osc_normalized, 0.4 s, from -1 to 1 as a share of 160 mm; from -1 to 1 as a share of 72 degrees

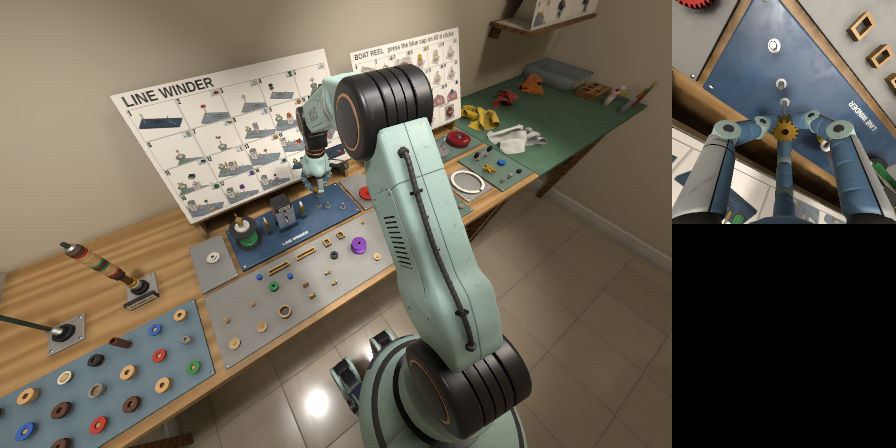R 561 -88 90, 0 0 -100, -21 98 0, 21, tips 0 -16 146, 16 9 147, -17 11 146. Base. Camera 37 171 669, 50 -32 -80, -53 -85 0

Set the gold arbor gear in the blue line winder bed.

[0.001, 0.000, -0.042, 0.000, 0.000, 0.000, 0.92, 0.000, 0.000, 0.000, 0.000, 0.000, 0.000, 0.000, 0.000, 0.000, 0.000, 0.000, 0.000]
